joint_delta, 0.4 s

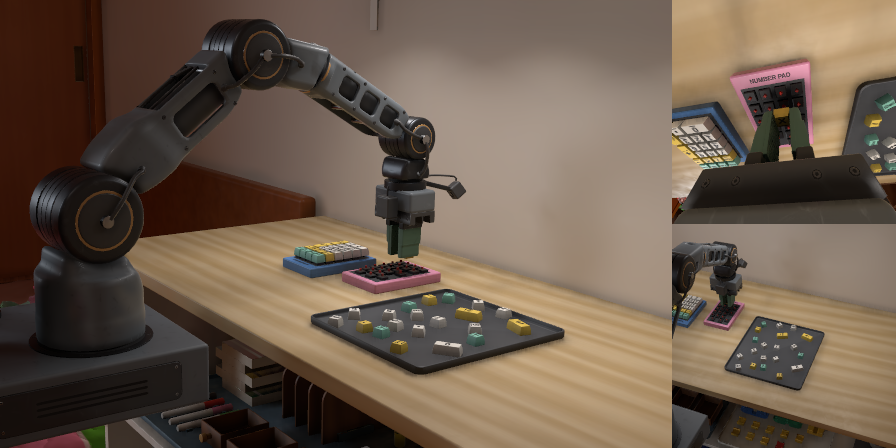R joints -4 44 76 0 61 3, 612 39 59, 0 0 -100, 2 -100 0, 17. Torso joints 375. Base. Camera -307 -1103 407, 55 81 -21, 83 -56 2

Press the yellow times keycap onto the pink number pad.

R501504505500491499497
